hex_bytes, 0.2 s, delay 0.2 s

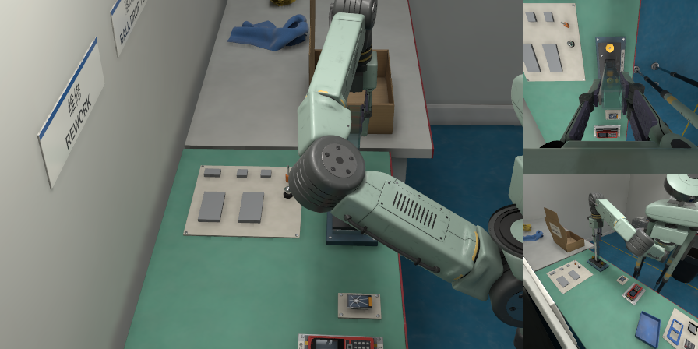R 150 817 1305, 2 100 5, 100 -1 -9, 29. Base. Camera 1059, -2 58 81, 100 4 0

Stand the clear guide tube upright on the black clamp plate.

7F67FD82C7FC809802CEE800800800
